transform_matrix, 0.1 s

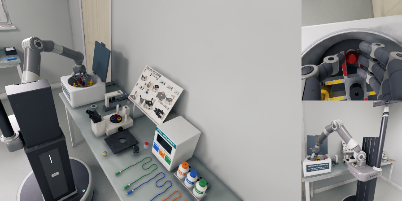R 525 -463 950, 34 -9 -93, -19 -98 3, 27, tips 0 -26 175, 30 23 178, 0 24 178, -30 23 178. Base. Camera -1103 46 1844, 61 -56 -56, -61 -78 12
matrix: 0.919 -0.191 0.344 0.525 -0.170 -0.981 -0.092 -0.463 0.355 0.026 -0.935 0.950; gripper: 0.027; thumb: 0.000 -0.026 0.175; index: 0.030 0.023 0.178; middle: 0.000 0.024 0.178; ring: -0.030 0.023 0.178
base: 0.000 0.000 0.000

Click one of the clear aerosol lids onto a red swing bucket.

matrix: 0.919 -0.191 0.344 0.525 -0.170 -0.981 -0.092 -0.464 0.355 0.026 -0.935 0.951; gripper: 0.028; thumb: 0.000 -0.027 0.175; index: 0.030 0.024 0.178; middle: 0.000 0.025 0.178; ring: -0.030 0.024 0.178
